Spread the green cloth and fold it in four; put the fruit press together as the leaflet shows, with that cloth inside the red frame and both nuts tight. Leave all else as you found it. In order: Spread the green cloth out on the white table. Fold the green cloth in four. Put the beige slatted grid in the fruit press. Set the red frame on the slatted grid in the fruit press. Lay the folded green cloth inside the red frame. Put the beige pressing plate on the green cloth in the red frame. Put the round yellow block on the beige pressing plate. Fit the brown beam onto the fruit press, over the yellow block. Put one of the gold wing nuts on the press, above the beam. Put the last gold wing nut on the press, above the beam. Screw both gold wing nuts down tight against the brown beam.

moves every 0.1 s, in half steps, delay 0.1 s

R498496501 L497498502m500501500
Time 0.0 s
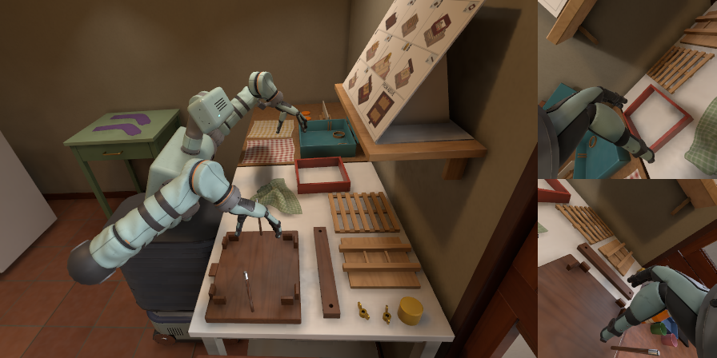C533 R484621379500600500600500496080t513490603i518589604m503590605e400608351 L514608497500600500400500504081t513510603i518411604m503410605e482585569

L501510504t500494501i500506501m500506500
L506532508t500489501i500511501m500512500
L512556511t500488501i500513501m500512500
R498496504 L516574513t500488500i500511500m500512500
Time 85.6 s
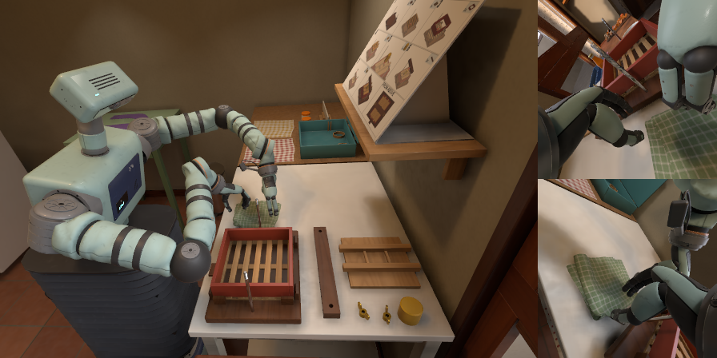C533 R462649439501600500593499536035t512516605i518563605m504564606e447619357 L491649434501600500478500597035t512484604i518437605m503437605e449597519

hold
hold
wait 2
R498498497
hold
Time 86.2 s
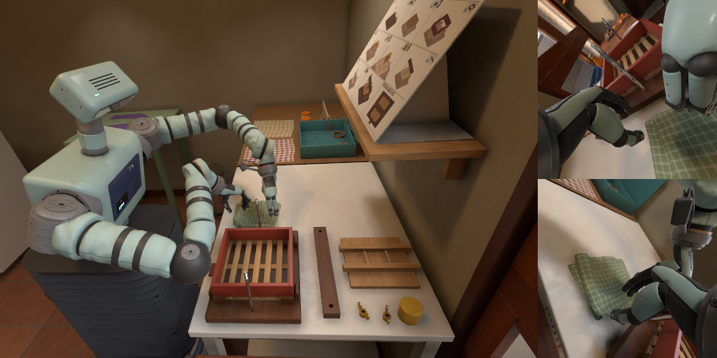C533 R462649439501600500593499536035t512516605i518563605m504564606e447620357 L491649434501600500478500597035t512484604i518437605m503437605e449597519

hold
hold
R496516498500494500500 L499516498500510500500
R495534496500486500500 L499534498500518500500
R495542496500482500500 L498542497500522500500
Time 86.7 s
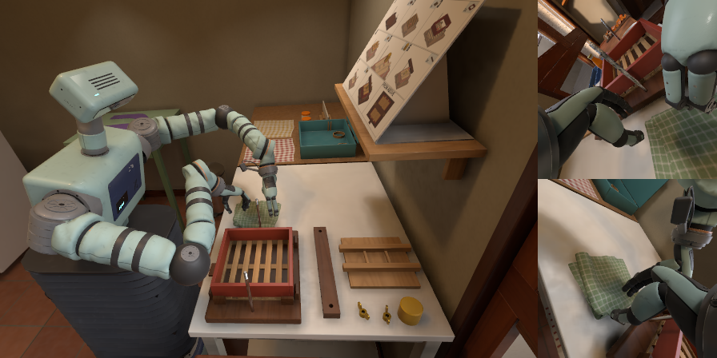C533 R462651438501600500593499538035t512516605i518563605m504564606e446621356 L491651434501600500481500598035t512484604i518437605m503437605e449599518

R495542496500482500500 L498544494500522500500
R496534498500488500500 L498536497500514500500
R496524498 L497526499500506500500
R497520499 L498520501
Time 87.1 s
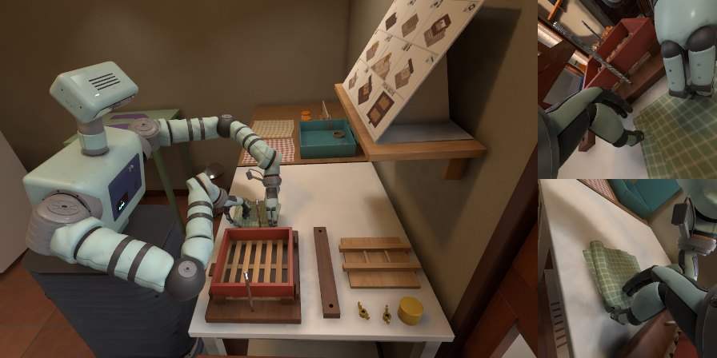C533 R461660438500600500587500549035t512516605i518563605m504564606e443628353 L491661433500600500495500600035t512484604i518437605m503437605e450606515

R497518499 L497516499
R499510498 L497508499
hold
hold
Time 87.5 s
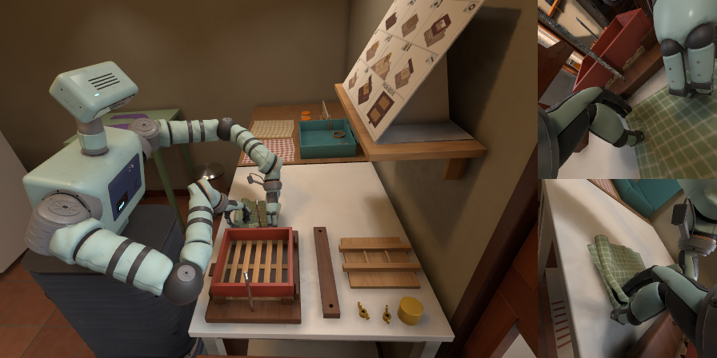C533 R461664438501600500587499549035t512516605i518563605m504564605e441631352 L491664434500600500496500600035t512485604i518437605m503437605e450609515

Rt500504500i500497500m499497500 Lt501497500i500502500m500502500
Rt500506500i500495500m500495500 Lt501495500i500504500m500504500
Rt500506500 Li500504500m500504500
Rt500505500i500495500m500495500 L499500498i500504500m500504500
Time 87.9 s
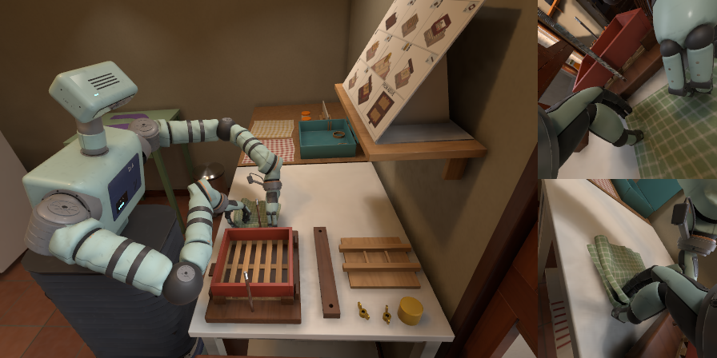C533 R461664438501600500587499549028t513520605i518560605m504561605e441631352 L491664434500600500496500600030t512483604i518440605m503440605e450609515

Rt500505500i500495500m500495500 Lt500496500i500504500m500504500
Rt500504500i500495500m500495500 Li500504500m500504500
Rt500504500i500495500m500495500 Lt500496500i500504500m500504500
Rt500505500i500494500m500495500 Lt500496500i500504500m500504500
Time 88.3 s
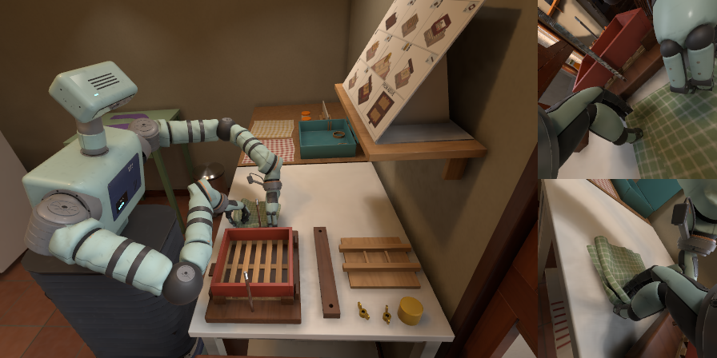C533 R461664438501600500587499549019t513525605i517556606m504556605e441631352 L491664434500600500496500600023t513480604i518445605m503445605e450609514

Rt500505500i500494500m500495500 Lt500495500i500504500m500504500
Rt500505500i500493500m500495500 Li500505500m500504500
Rt500506500i500493500m500495500 Lt499495500i500505500m500504500
Rt500506500i500492500m500495500 Lt499495500i500505500m500504500
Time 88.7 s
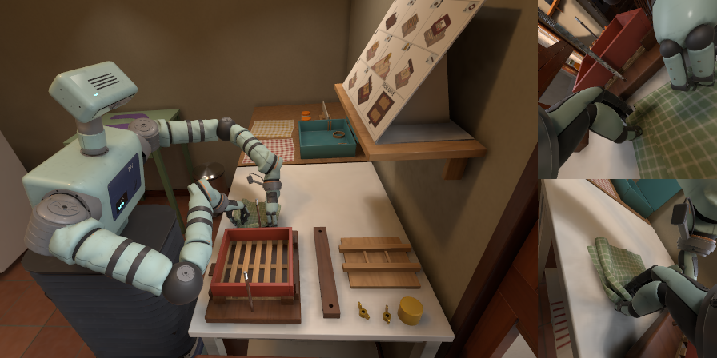C533 R461664438501600500587499549009t513530605i517551606m504551605e441631352 L491664434500600500496500600015t514477605i518450605m503449605e450609514

Rt500506500i500491499m500494500 Lt499495500i500505500m500505500
Rt499507499i500496498m500494499 Lt499494500i500505500m500505500
Rt500509498i500498498m500498499 Lt499494500i500505500m500505500
Rt500510497i500492497m500497498 Lt499493499i500506499m500505500
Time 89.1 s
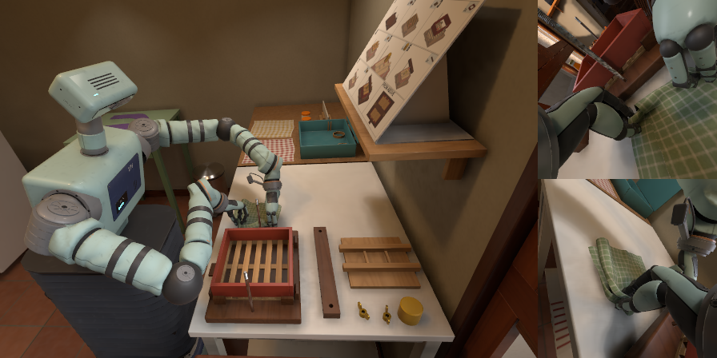C533 R461664438501600500587499549002t513532606i518546607m504548606e441631352 L491664434500600500496500600005t514473605i518455606m503455605e450609514

Rt501515495i499488496m500495498 Lt499493499i500506498m500505500
Rt502519493i499486495m500494498 Lt499498499m500505500
Rm500494498 Lt500492498i499505498m500501499
Lt500486496i498508497m500501498
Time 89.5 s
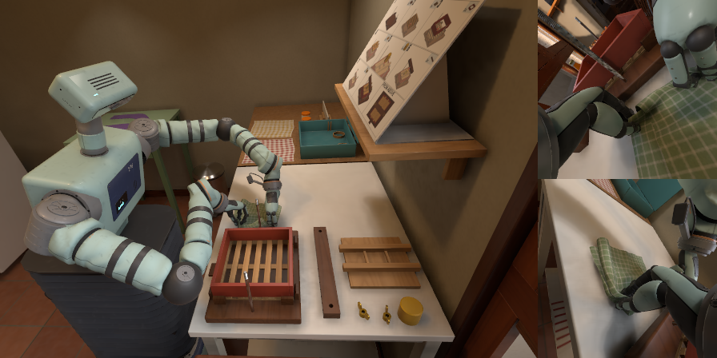C533 R461664438501600500587499549001t513532606i519544606m503547605e441631352 L491664433500600500496500600000t513471605i519458605m503461605e450609514

Rt501520493m500494498 Lt501482494i498511496m501502498
hold
hold
hold
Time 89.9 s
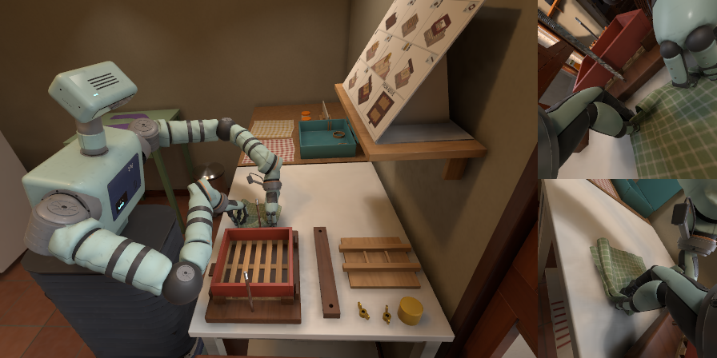C533 R461664438501600500587499549000t513532606i520543606m503547606e441631352 L491664433500600500496500600000t513470605i518458605m504461604e450609514

Rt502521493 Lm500503499
hold
R499504498
Lt501482494
hold
hold
Li498512495
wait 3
Ri496488495 L500504500
L500502500
R498484504499498503500 L501484504
R500458510 L501458512500496500500
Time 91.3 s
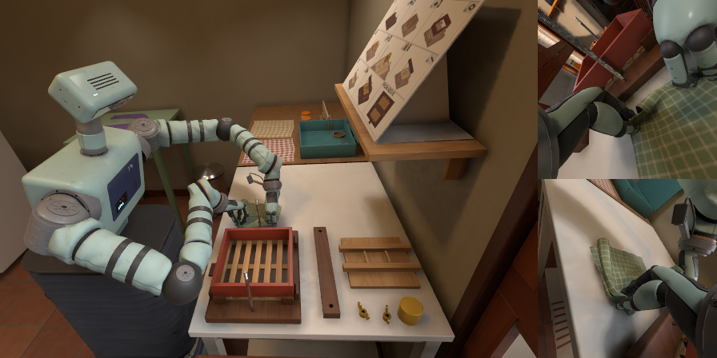C533 R461664438501600500587499549000t512533606i518544606m503547606e441631352 L491664433500600500496500600000t514470605i520459605m504461604e450609514

R500428517500498500500i499486494m501494497 L501426519500492500500m500503498
R495402525t503520493 L497402524500492500500
R497390524500498500500 L498390521500490500500
R501388516500496500500 L501388516500490500500
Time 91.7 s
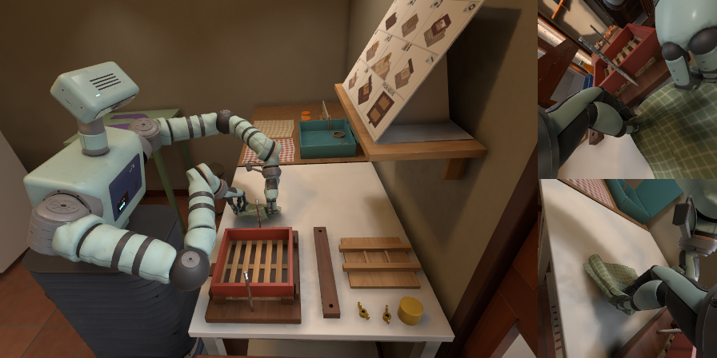C533 R462650442500600500586500550000t511533606i517545606m504547606e446621357 L492650437500600500491500600000t513470605i520459605m504461604e449601519

R508388504 L507386507500490500500e499436498
R512388496500498500500 L511388498500490500500
R510388490e507430500 L512388492500492500500
R511388485500498500500e502434496 L511388488500492500500
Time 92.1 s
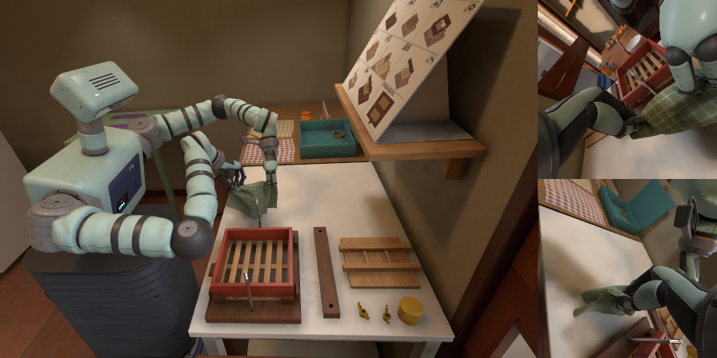C533 R463626444500600499585500552000t511533606i517545606m504547606e451602360 L493626440501600500483500599000t513470605i520459605m504461604e447586521

R511388485500496500500e499434496 L511388485500492500500
R512390482 L513388484500492500500
R511394470502498499500 L512394475500490500500
R508400455502498499500 L509402460500490500500
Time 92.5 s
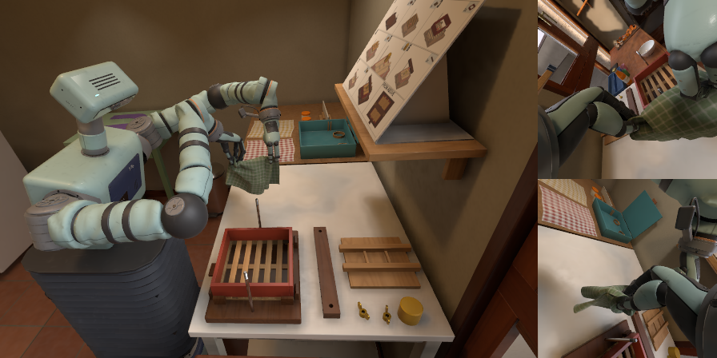C533 R466601440500600499584501554000t511533606i517545606m504547606e450586359 L497601437500600500477500597000t513470605i520459605m504461604e448574514

R503422434500498500500e485468454 L503424437500492500500
R499448411500498500500e482490435 L499448413
R497472397e478508418 L495472401501496497500
R493488395e473516414 L491488399
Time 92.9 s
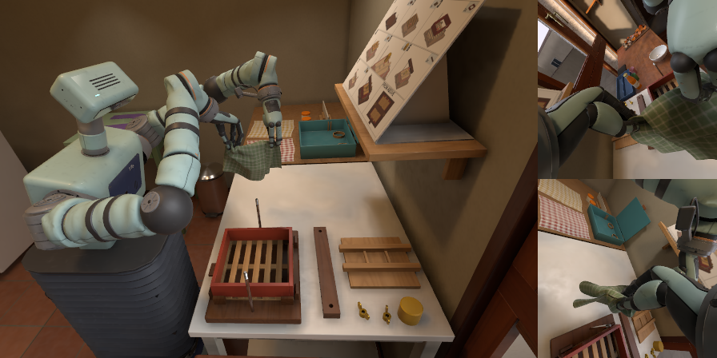C533 R468584427500600500583500555000t511533606i517545606m504547606e447577349 L498584424499600500472500596000t513470605i520459605m504461604e449565499

R492498411 L491498414
R493500434498500501500 L493498437499498498500
R495498465 L495498467
hold
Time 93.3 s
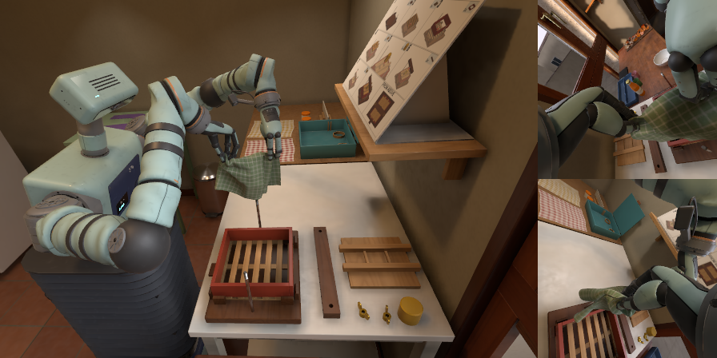C533 R467583407500600501583499556000t511533606i517545606m504547606e440580332 L497583405500600501470499595000t513470605i520459605m504461604e450563482

R498498504 L498496504
hold
hold
hold
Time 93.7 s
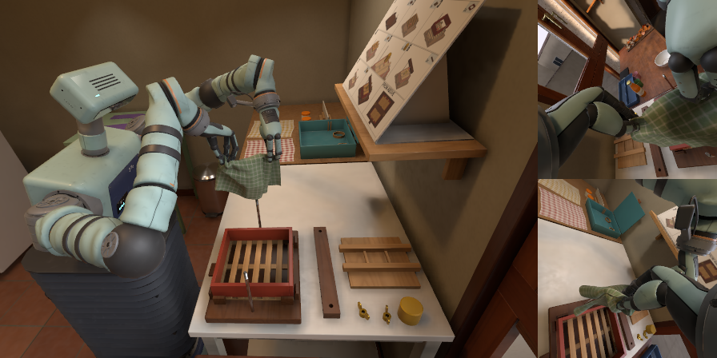C533 R467583405500600500583500556000t511533606i517545606m504547606e440580331 L497583403500600500470500595000t513470605i520459605m504461604e450563481

hold
hold
hold
L497498502
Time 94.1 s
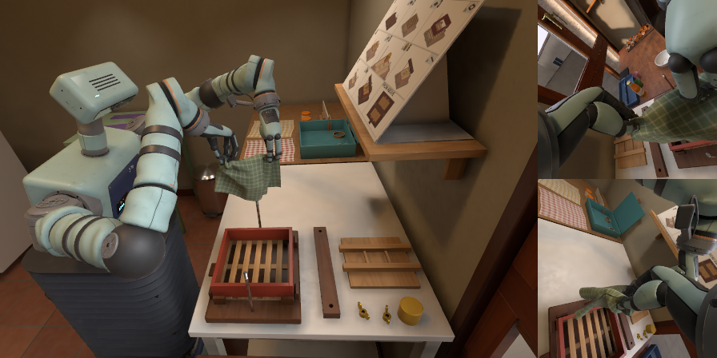C533 R467583405500600500583500556000t511533606i517545606m504547606e440580331 L497583403500600500470500595000t513470605i520459605m504461604e450563481

hold
hold
hold
hold
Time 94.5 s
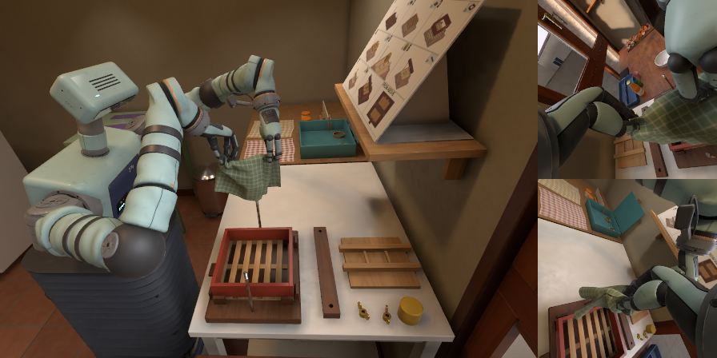C533 R467583405500600500583500556000t511533606i517545606m504547606e440580331 L497583403500600500470500595000t513470605i520459605m504461604e450563481

hold
hold
hold
hold
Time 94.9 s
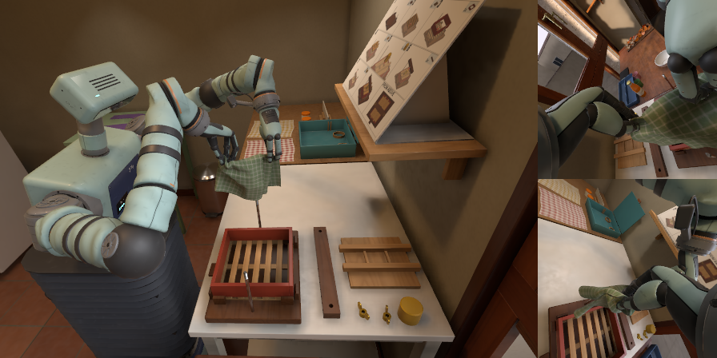C533 R467583405500600500583500556000t511533606i517545606m504547606e440580331 L497583403500600500470500595000t513470605i520459605m504461604e450563481

hold
hold
hold
hold
